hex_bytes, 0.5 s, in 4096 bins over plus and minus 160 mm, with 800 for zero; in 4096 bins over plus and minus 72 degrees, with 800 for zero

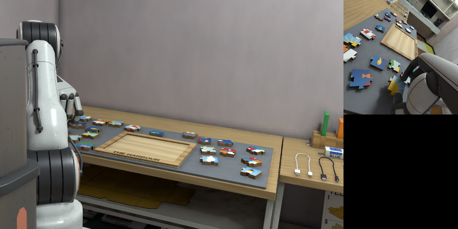R -359 388 1314, 1 100 -1, 89 -1 -46, 22, tips 24 37 155, 24 98 157, 9 62 94, -14 58 84, -30 58 76. Base. Camera 434, 2 24 97, 100 -8 0

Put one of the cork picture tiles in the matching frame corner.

95AA5B7D5803827384F2F8008008008008008007FB8167CF8058177E47FB80D7E7800800800
